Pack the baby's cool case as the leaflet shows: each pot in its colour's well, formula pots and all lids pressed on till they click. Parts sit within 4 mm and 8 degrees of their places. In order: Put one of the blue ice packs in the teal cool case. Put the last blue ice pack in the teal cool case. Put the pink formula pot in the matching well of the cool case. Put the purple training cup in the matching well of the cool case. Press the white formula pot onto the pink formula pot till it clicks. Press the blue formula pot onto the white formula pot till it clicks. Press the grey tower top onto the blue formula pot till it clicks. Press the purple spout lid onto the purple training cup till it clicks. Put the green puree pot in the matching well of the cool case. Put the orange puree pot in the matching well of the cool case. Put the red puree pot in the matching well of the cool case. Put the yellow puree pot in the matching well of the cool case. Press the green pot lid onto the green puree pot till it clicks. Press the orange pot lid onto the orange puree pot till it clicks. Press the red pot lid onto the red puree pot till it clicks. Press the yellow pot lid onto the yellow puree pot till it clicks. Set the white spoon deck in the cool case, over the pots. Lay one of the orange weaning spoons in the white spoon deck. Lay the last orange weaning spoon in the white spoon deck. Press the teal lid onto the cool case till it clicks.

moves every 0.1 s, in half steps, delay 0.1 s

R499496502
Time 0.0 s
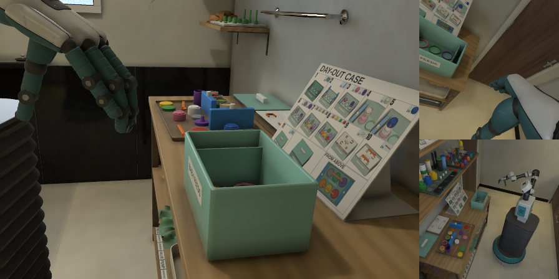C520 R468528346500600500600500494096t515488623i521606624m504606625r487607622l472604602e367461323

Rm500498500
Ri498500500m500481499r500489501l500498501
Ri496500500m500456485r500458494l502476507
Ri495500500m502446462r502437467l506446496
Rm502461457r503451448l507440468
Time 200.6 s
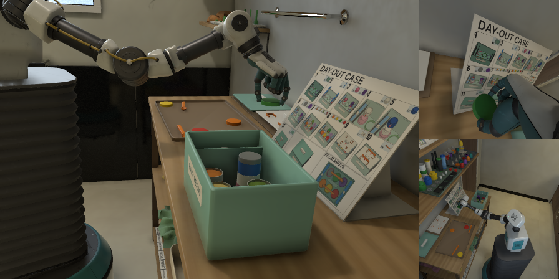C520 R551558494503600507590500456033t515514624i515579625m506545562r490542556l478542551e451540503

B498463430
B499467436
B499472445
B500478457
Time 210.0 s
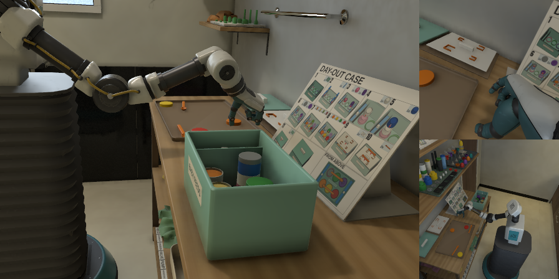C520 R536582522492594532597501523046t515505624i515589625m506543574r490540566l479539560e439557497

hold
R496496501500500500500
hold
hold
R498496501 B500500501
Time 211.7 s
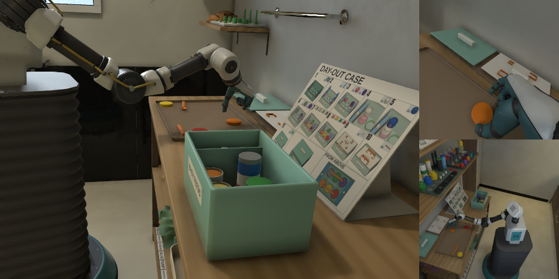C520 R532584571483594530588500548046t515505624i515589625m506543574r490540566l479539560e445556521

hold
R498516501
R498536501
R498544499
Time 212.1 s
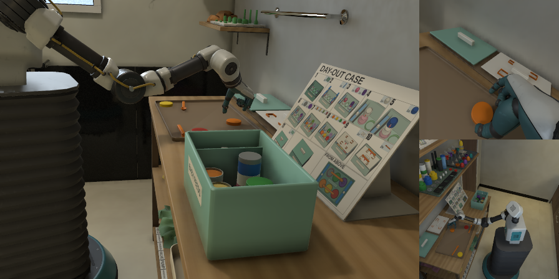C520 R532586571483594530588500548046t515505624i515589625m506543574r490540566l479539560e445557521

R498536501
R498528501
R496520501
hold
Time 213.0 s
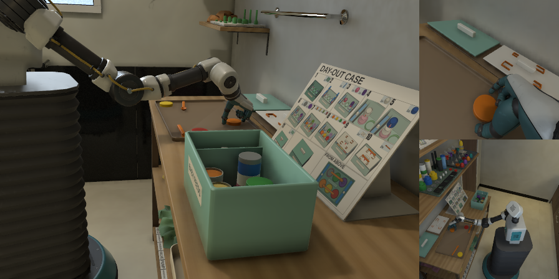C520 R532595571483594530588500548042t515507624i515586625m506543574r490540566l479539560e444558520

Rt500499500i500499500
Rt500505500i501493500m500500499r500500499l500500499
Rt500513498i501487498m500500497r500500497l500500497
Rt500518498i501483497
Rm500500497r500500497l501500497
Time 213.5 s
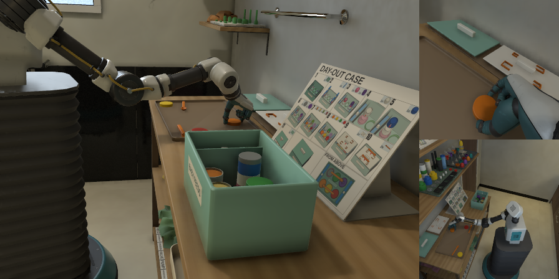C520 R532595571483594530588500548033t516512624i515578625m506543573r490540564l479539558e444558520

Rt501519497i502482497m500500497r500500497
Rm500500497l501501498
Rm500500497r500500497l500501498
hold
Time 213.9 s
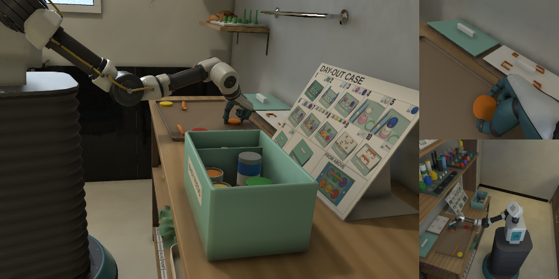C520 R532595571483594530588500548032t516513624i515577625m506543568r490540561l479540555e444558520

Rm500500497r500501497l500500498
hold
Rm500500497r500501498l500501498
hold
R497498503
Rm500502499r500501499l500501499
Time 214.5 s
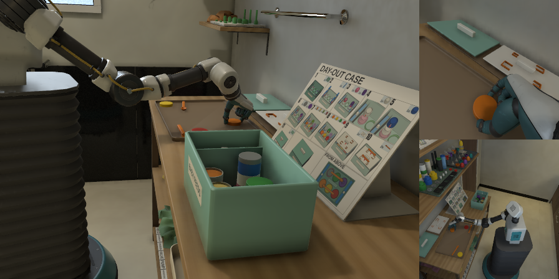C520 R532595571483594530588500548032t516513624i515577625m506543564r490541557l478541552e444558520

hold
hold
R498484501
R497468497
R497454482500496500500
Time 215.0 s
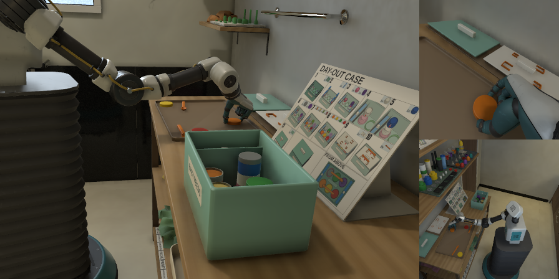C520 R532594571483594530588500548033t516513624i515578625m506545563r490542556l478542551e444558520

R492450465500490500500
R489446439500482500500
R488446418500476500500
R487446408500472500500
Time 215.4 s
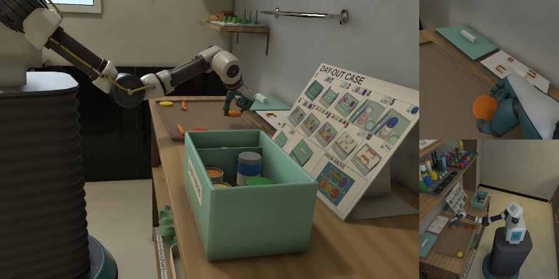C520 R531584561481594528583500556033t516513624i515578625m506545563r490542556l478542551e445558515

R487446406500470500500
R486444404500470500500
R486444404501472502500
R487444406501472502500
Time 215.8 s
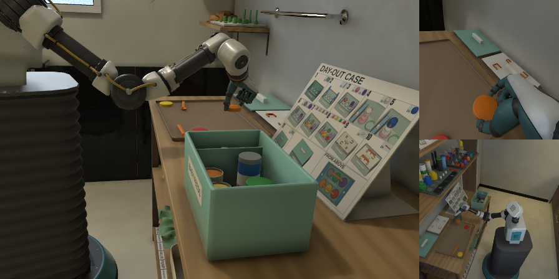C520 R528573542476594524570500572033t516513624i515578625m506545563r490542556l478542551e450556498

R485444409501472502500
R485446409500472500500
R486450413500474500500
R489456428500480500500
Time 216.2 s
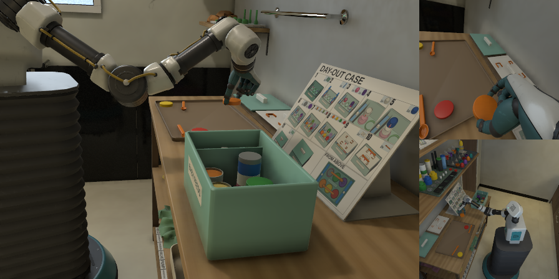C520 R526564525472594519556500583033t516513624i515578625m506545563r490542556l478542551e454549482

R491466446501484502500
R493480473
R495490491
hold
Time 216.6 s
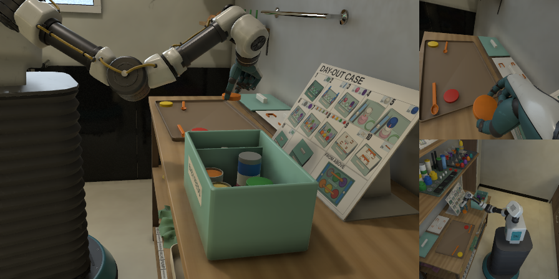C520 R524558513470594516547500589033t516513624i515578625m506545563r490542556l478542551e456542475

hold
B499498498
B496493493
B492485485
B488477477
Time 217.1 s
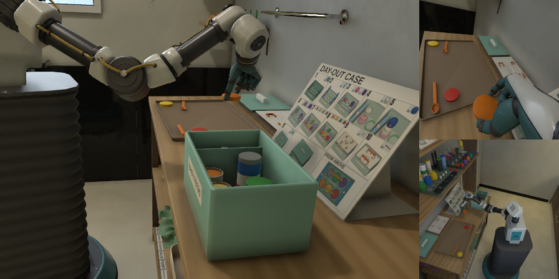C520 R524558511470594516547500588033t516513624i515578625m506545563r490542556l478542551e456542473

B484471470
B481466465
B480463461
B479462460
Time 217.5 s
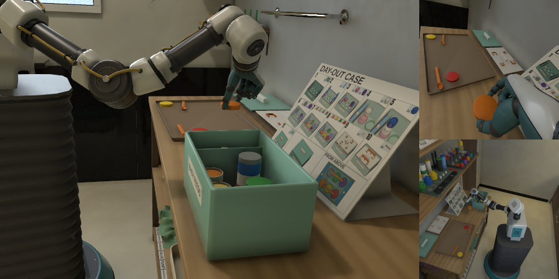C520 R522558487471594518553500585033t516513624i515578625m506545563r490542556l478542551e450542451

B479463461
B481466464
B483470468
B487475474
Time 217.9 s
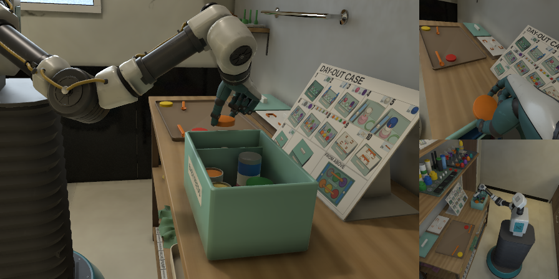C520 R515558447473594522564500577033t516513624i515578625m506545563r490542556l478542551e440542424

B491482481
B495491490
hold
hold
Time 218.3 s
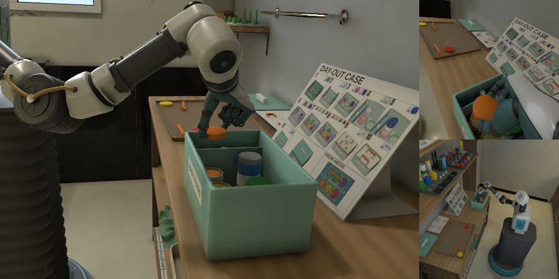C520 R509558428475594524568500573033t516513624i515578625m506545563r490542556l478542551e434542411

hold
hold
hold
hold
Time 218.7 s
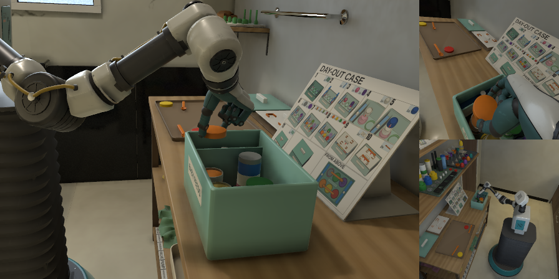C520 R510558429475594523568500573033t516513624i515578625m506545563r490542556l478542551e434542410

hold
hold
R496522501503498495500
R495548497508498492500
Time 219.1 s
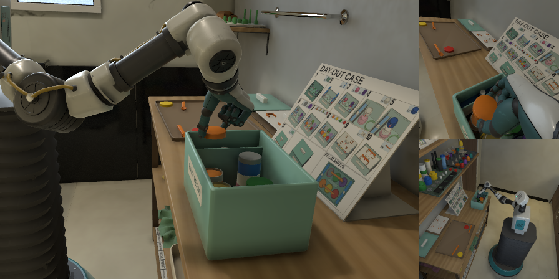C520 R510558429475594523568500573033t516513624i515578625m506545563r490542556l478542551e434542410

R495570495511500489500
R495572497511500489500
R496564499510500491500
R496548501507500494500
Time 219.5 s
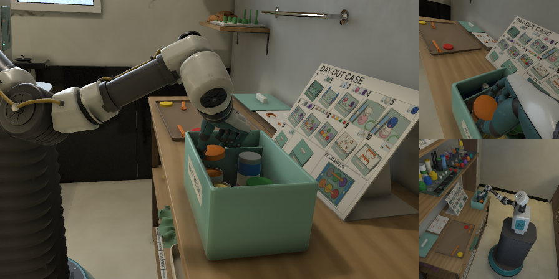C520 R509571428481594529567491574033t516513624i515578625m506545563r490542556l478542551e428548406

R496528501
R497512503501500498500
R499504502
R499500502
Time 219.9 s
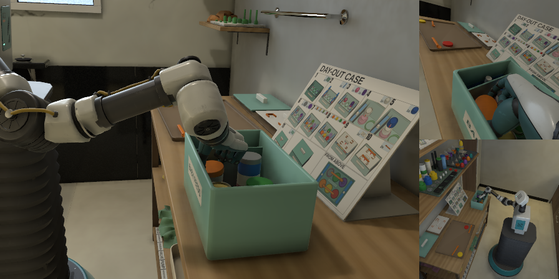C520 R509579428484593532567486573033t516513624i515578625m506545563r490542556l478542551e425550406

R499498504
R499498504
R502496506
R502496506
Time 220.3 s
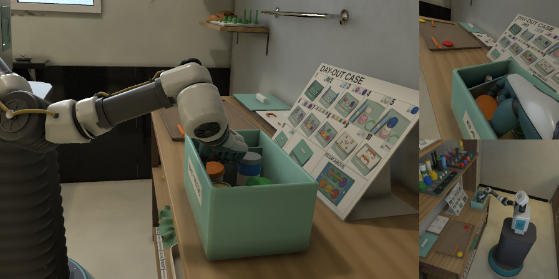C520 R510580429484593533566486573033t516513624i515578625m506545563r490542556l478542551e425551406

R501498504495500504500
R499502504490500509500
R499500504485500513500
R497500503485500513500
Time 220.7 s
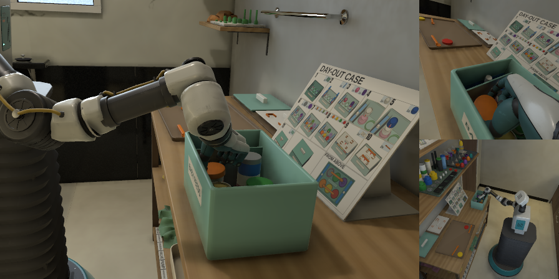C520 R510580429481594530567490574033t516513624i515577625m506545563r490542556l478542551e428550409

R497496503490500509500
R496496501
hold
hold
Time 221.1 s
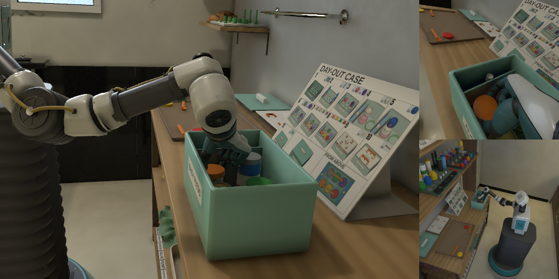C520 R510580429475594523567500574033t516513624i515578625m506545563r490542556l478542551e431549413

hold
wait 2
R496496499
hold
R498496501
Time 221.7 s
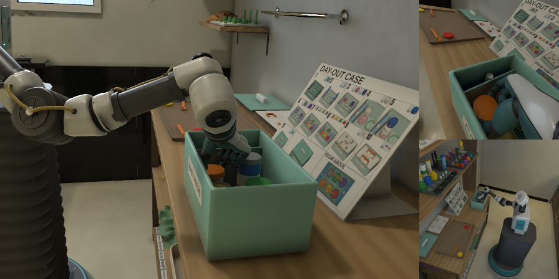C520 R510581429475594523567500574033t516513624i515578625m506545563r490542556l478542551e431549413

hold
R499498502t500523496i502478495r499501500
R496506501t502534492i504467490l501500501
R496512501t503538490i505463488
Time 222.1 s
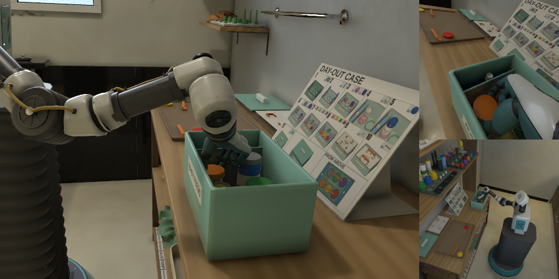C520 R510581429475594523567500574033t515513624i515578625m506545563r490542556l478542551e431549413

R496518501t503539490i505463488
R496524501
R497524503l500500499
hold
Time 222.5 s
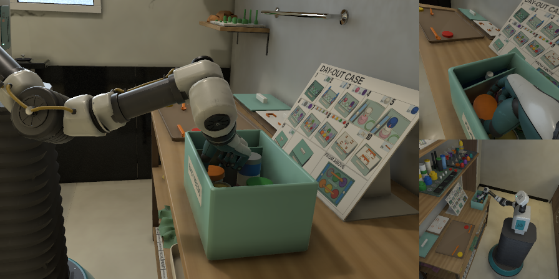C520 R510582429475594523567500574032t516514624i518577625m506545563r490543556l478542551e431549413

hold
R494508502
R494498502t501530493i501472492
R494498502t500510499i500490499
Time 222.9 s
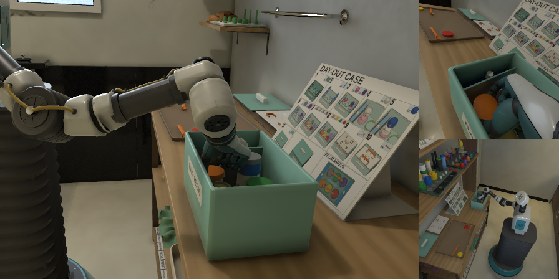C520 R510582429475594523567500574032t516513624i517577625m506545563r490543556l478542551e431549414

Rt501499500i501501500
Rt501497500i501503500
Rt501495500i501504500
Rt500494500i499507500m500499505r500498503l500498504
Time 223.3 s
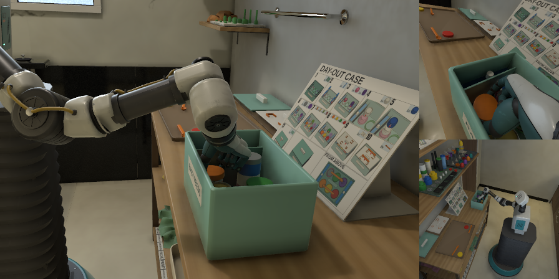C520 R510582429474594523567500574037t516511624i518580625m506545563r490543556l478542551e431550413

Rt499497500i498507500m500498507r500498506l500499503
Ri498503500m500498507r500500505l501498506
Rt499501500m500500506r500500503l501500503
Ri499499500m500500504r500500502l500500503
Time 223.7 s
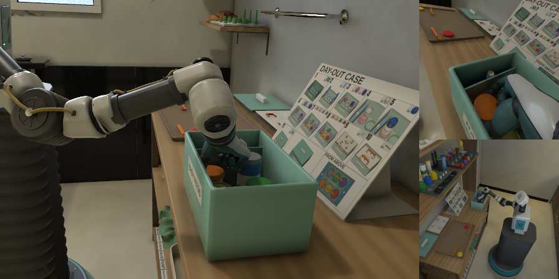C520 R510583429475594523567500574043t516507624i516586625m506543570r490541562l478540556e430550413

Rm500500503r500500502l500500502
Rr500500502
Rr500500502
R499490502l501500501
R499460502
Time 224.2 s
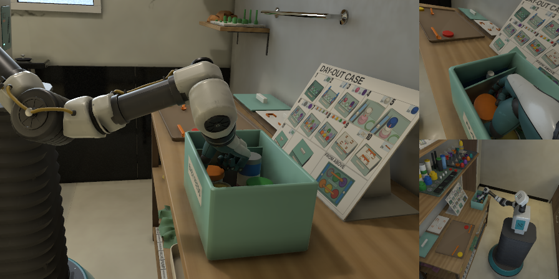C520 R510582429475594523567500574042t515507624i515586625m506543574r490541565l478540558e430550413

R497426503r500499501l500499501
R495400505l500499501
R495392514499502498500i500501500
R493416527490506492500
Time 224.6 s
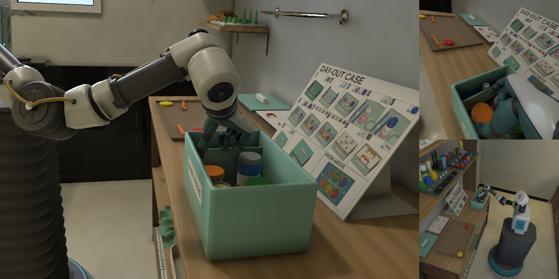C520 R510567429475594523567500574042t515507624i515586625m506543574r490540566l478539560e432547411

R490446540481510484500t500499500
R487474549474514480500i500501500
R488486553471516479500
R487492558471516477500t500499500i500501500
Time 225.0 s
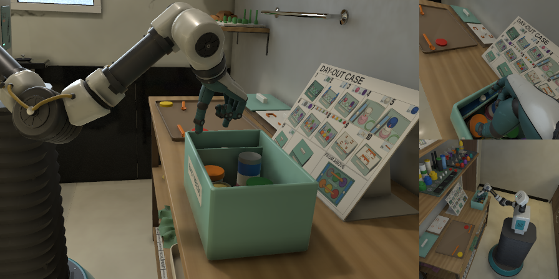C520 R509558437487599510573502568043t515507624i515587625m506543574r490540566l478539560e431549413

R487496560473516476500t500499500i500501500
R488498561471516477500t500499500i500501500
R487498560471516477500t500498500i500502500
R488502555471516477500
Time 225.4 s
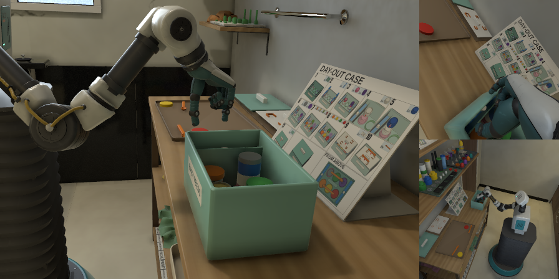C520 R508557448504599490581502558044t515506624i515588625m506543574r490540566l478539560e429560430

R489512551471516479500
R488532547474514482500
R489554542480510487500
R495582526488504493500
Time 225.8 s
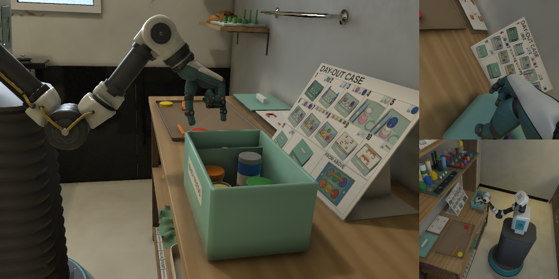C520 R506562458516595472587500548046t515505624i515589625m506543574r490540566l478539560e423568456

R499598511
R498590501
R498568501
R499534502
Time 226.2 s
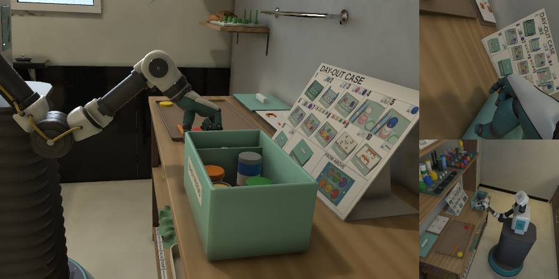C520 R506581460517593468588500548046t515505624i515589625m506543574r490540566l478539560e412576460

R497510503
hold
hold
B500501501
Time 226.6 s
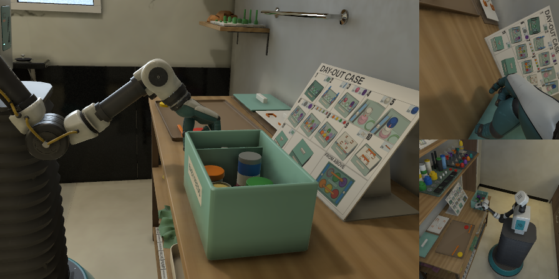C520 R506584460517593468588500548046t515505624i515589625m506543574r490540566l478539560e409577460

B501508509
B503522523
B505538538
B506550549
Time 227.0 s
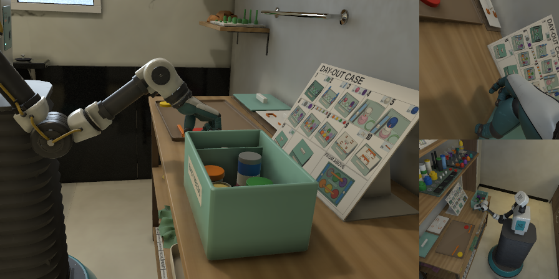C520 R506584471519594470586500552046t515505624i515589625m506543574r490540566l478539560e410577466

B507556555
B507556556
B506550552
B504539541
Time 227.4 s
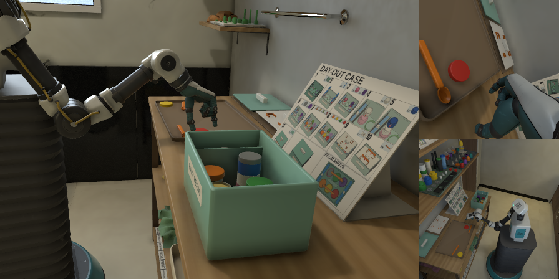C520 R504584521523593472576500565046t515505624i515589625m506543574r490540566l478539560e410577498

B503525527
hold
hold
hold
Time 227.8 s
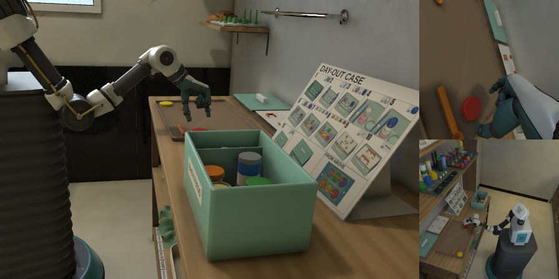C520 R500584540525593474572500569046t515505624i515589625m506543574r490540566l478539560e408577513

hold
hold
hold
hold
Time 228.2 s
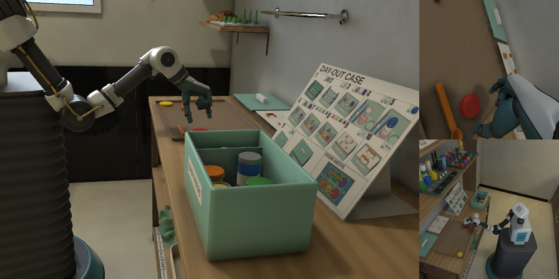C520 R501584539525593474572500569046t515505624i515589625m506543574r490540566l478539560e408577513

hold
R498516501
R499536504
R499544504
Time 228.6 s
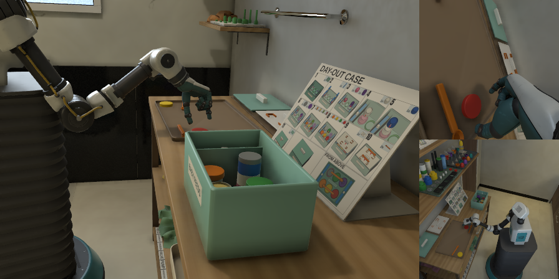C520 R501586539525593474572500569046t515505624i515589625m506543574r490540566l478539560e407577513

R499534502
R498528501
R498522501
R498510501
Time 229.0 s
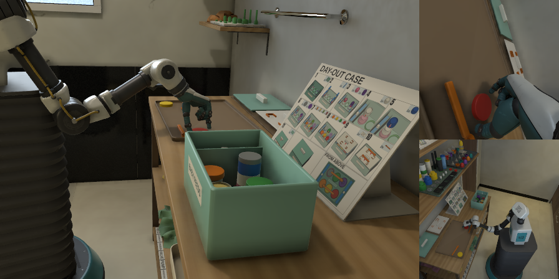C520 R501593539525593474572500569046t515505624i515589625m506543574r490540566l478539560e404579512

hold
hold
Rt500512500i500488500
hold
Rt500511500i500488500
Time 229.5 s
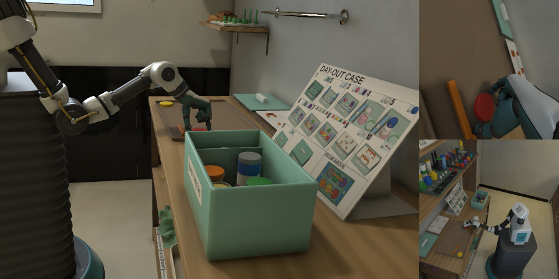C520 R501595539525593474572500569043t515507624i515586625m506543574r490540566l478539560e404579511

Rt500498500i500499500
Rt501504500i501493500m500500499r500500499l501500499
Rt501512498i501487498m500500497r500500497l501500497
Rt501518498i502484497
Rm500500497r500500497l501500497
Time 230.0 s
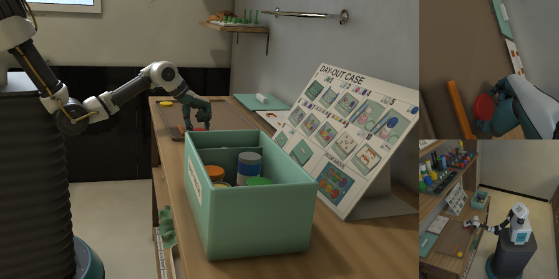C520 R501595539525593474572500569033t515513624i515578625m506543572r490540564l479539558e404579511

Rt501520497i502482497m500500497r500500497l501501497
Rm500500497
Rm500500497r500501497l500500498
Rt501519497m500500497l500500498
hold
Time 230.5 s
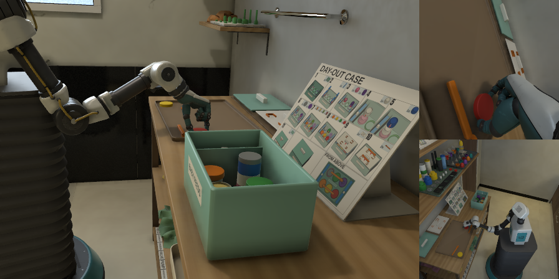C520 R501595539525593474572500569032t515513624i515578625m506543567r490541560l479540554e404579511

R498490501m500500497r500501497l500501498
R498476501
R505462495500502500500
R513454486500508500500m500501499r500501499l500501499
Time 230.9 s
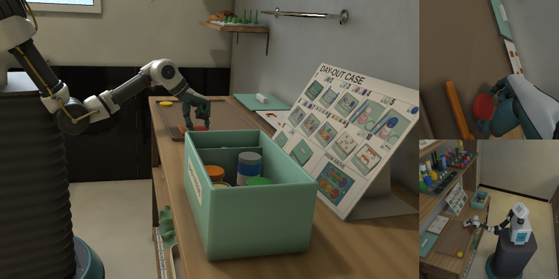C520 R501593539525593474572500569032t515514624i515578625m506543564r490542557l478540552e404579512

R531450471500516500500
R552446455500524500500
R565446443500530500500
R568446438500532500500
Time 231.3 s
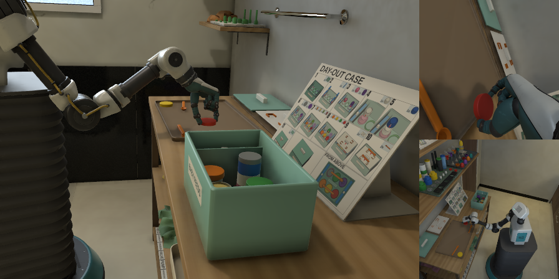C520 R509583531521593471581500559032t515514624i515578625m506544563r490542556l478541551e413575510

R568444438500532500500
R568444438499532498500
R566444438499532498500
R568444438499534498500
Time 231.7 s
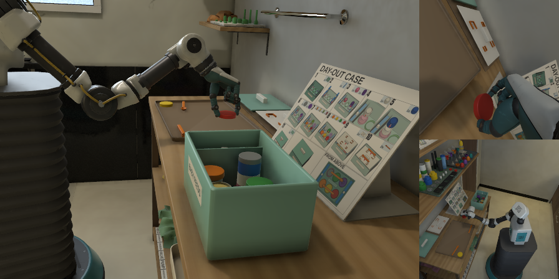C520 R524572518514594467592500539032t515514624i515578625m506544563r490542556l478541551e428566505

R566444440499532498500
R565446441498530499500
R557452449498526499500
R545460459499522498500
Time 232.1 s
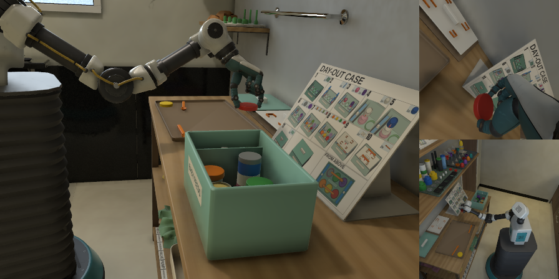C520 R538562505506593465599500517032t515514624i515578625m506544563r490542556l478541551e440553503

R528472474499514498500
hold
hold
hold
